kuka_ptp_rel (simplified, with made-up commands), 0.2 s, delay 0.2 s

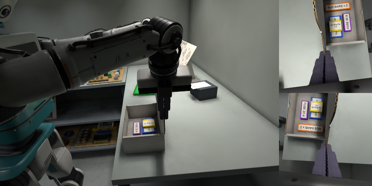R joints 95 27 -87 59 107 -84 -53, 604 -134 189, 3 34 -94, 100 -7 0, 2. L joints 91 30 -81 56 103 -89 -61, 608 183 190, 2 -34 -94, -100 -4 0, 2. Torso joints 402. Base. Camera 545 -562 467, -2 91 -42, 100 -2 -10

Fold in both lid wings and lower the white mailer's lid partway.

R: PTP_REL {A1 0.92, A2 2.45, A3 -1.16, A4 7.63, A5 -3.61, A6 3.30, A7 17.17}
R: GRIP(0.0)
L: PTP_REL {A1 0.19, A2 3.18, A3 -0.66, A4 8.42, A5 -3.17, A6 3.41, A7 16.88}
L: GRIP(0.5)
